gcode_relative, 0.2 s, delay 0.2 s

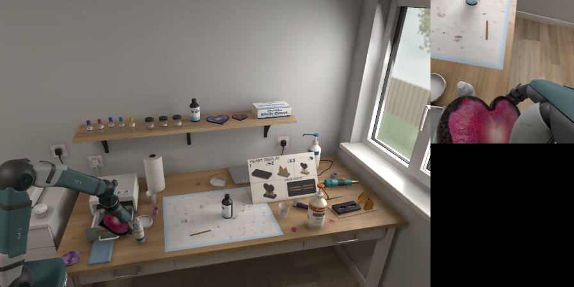R 309 384 207, -41 45 -79, 76 -32 -57, 96, tips 15 -23 117, 21 115 118, 4 118 119. Base. Camera 597 -737 1121, 13 89 -45, 99 -15 -2

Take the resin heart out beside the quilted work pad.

G91 G1 X8.6 Y-11.4 Z-1.2 A-2.9 B2.4 C-8.7 S96.0
M100 (thumb) -1.0 -0.2 0.1
M100 (index) 1.4 -1.6 0.5
